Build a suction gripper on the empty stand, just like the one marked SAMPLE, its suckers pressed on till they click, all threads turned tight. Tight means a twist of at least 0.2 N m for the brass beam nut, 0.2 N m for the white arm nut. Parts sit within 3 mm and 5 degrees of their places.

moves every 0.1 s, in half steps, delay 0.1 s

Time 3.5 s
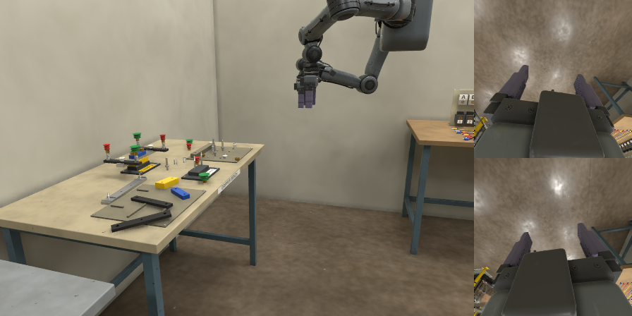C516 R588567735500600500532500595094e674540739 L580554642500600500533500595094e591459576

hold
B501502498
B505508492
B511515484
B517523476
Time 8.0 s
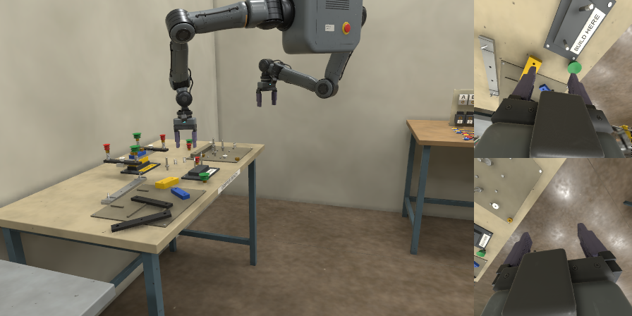C516 R541567752500600500583500556094e612541703 L438601640500600494599499486066e450473599

L445564439499528502500e501526513
L446560444499528502500e504534512
L456550451497524501500
L465540459497518501500
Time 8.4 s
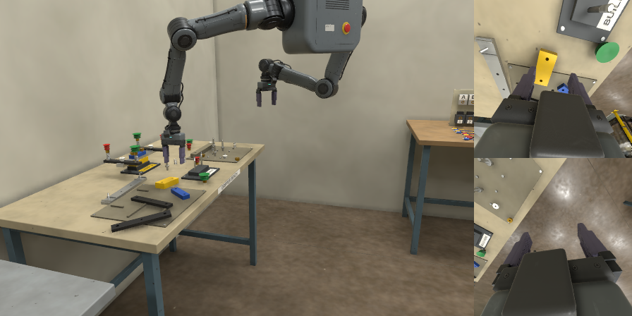C516 R541567752500600500583500556094e612540703 L426614627498600492594499466066e451480602

L473530472500514500500
L483520482500510500500
L492508490
hold
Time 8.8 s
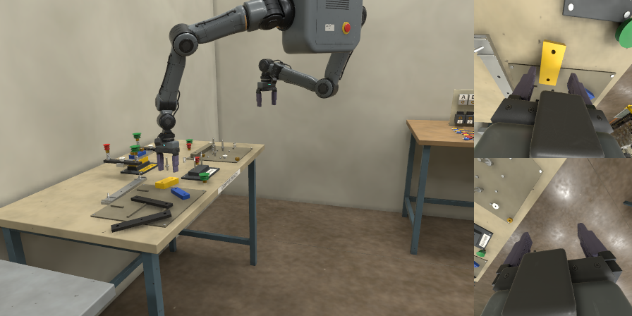C516 R541567752500600500583500556094e612540703 L422619623498600492591499459066e451483605

hold
hold
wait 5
L494516498
L489528498
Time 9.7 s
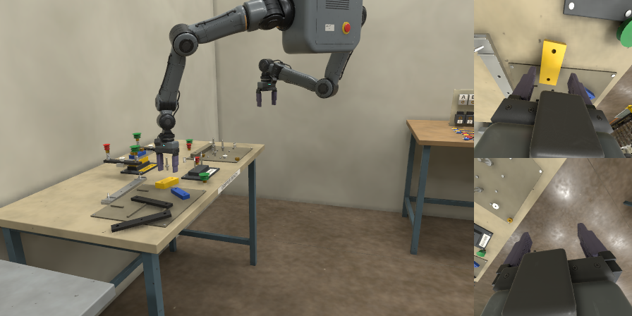C516 R541567752500600500583500556094e612540703 L422619623497600492591499459066e451484605

L496528499
L497520501
L500510500
L500502500
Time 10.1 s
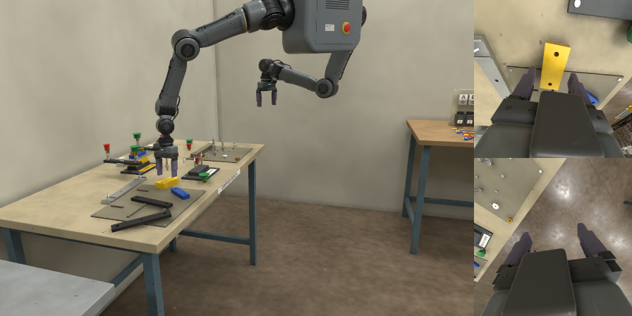C516 R541567752500600500583500556094e612540703 L421624623498600492591499459066e452488608

L500500500
hold
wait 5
L498514499
L499526497502502501500
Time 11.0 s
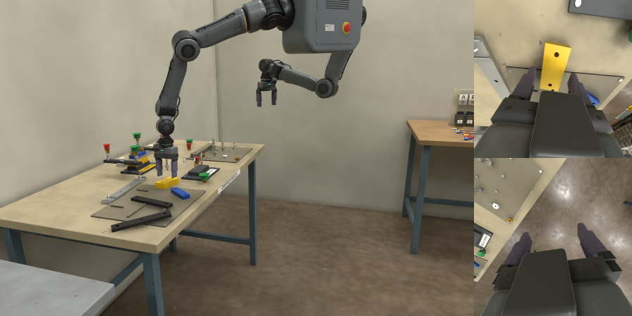C516 R541567752500600500583500556094e612540703 L420625623498600492591499459066e452489609

L499532497
L498530496
L498524499
L501516498
